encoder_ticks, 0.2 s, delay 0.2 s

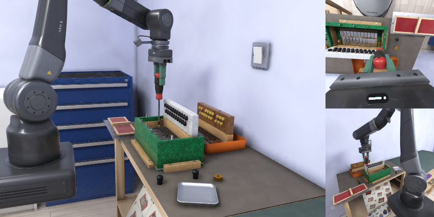R joints -25 24 86 0 70 -164, 498 133 236, 0 0 -100, -16 99 0, 31. Torso joints 487. Base. Camera 161 -893 387, 32 92 -23, 95 -32 1
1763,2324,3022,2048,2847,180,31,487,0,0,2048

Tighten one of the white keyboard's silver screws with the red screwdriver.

1763,2329,3029,2048,2835,179,22,487,0,0,2048
